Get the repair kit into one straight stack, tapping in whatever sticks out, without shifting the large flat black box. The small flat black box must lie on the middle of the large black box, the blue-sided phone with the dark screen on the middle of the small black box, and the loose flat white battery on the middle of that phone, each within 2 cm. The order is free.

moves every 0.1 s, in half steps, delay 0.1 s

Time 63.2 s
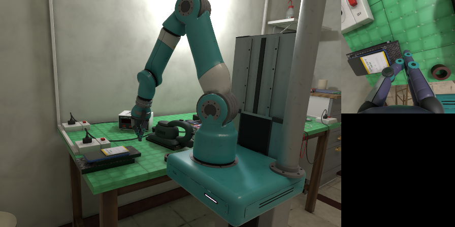C513 R468569463478597514594517529000t500515620i510517632m490517632e511460434

R501500498500502500500t500515485
hold
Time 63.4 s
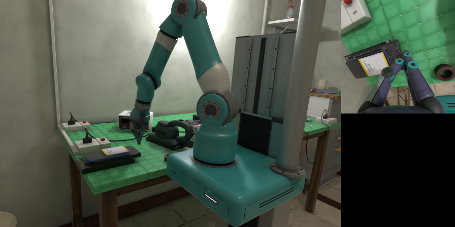C513 R468569463478597514594517529000t500515620i510517632m490517632e511460434

R500500500
R501504503
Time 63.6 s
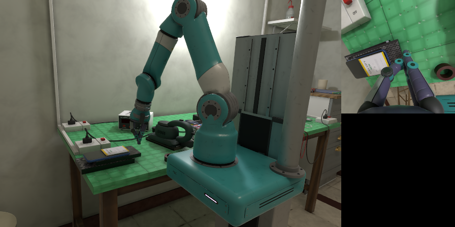C513 R468569462478597514594517528000t500514619i510516632m490516632e511460434

R506520505t500516485
R512538508i500496500m500496500
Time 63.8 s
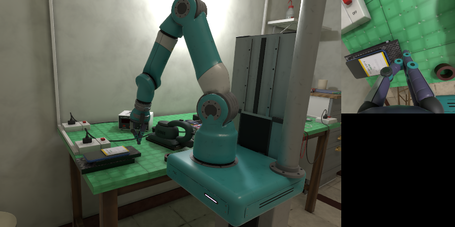C513 R468569463478597514594517528000t500514619i510516632m490516632e511460434

R510546507t500516484
R504540505
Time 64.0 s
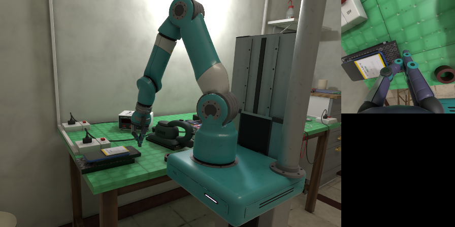C513 R469575464478597514594517528000t500514619i510516632m490516632e507463438

R498526499t500514485
R494510495t500515485
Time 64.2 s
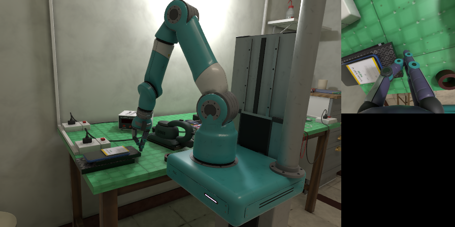C513 R470578464478597514594517528000t500515618i510517632m490517632e505464439

R490498493t500514486
R488492492499500502500
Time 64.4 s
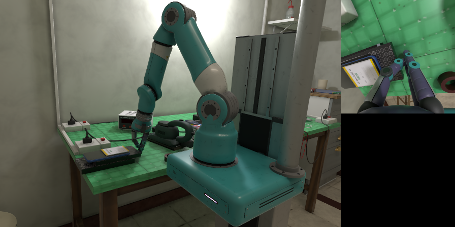C513 R469579463478597514594517528000t500516617i510517632m490517632e504464440

R487488491t500513487
R485488490t500514486
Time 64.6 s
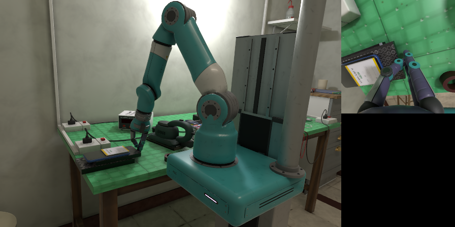C513 R468578462478596514594518528000t500516617i510517632m490517632e504464439

R481490488499500502500t500513487
R478494486t500512487i500495499m500495499
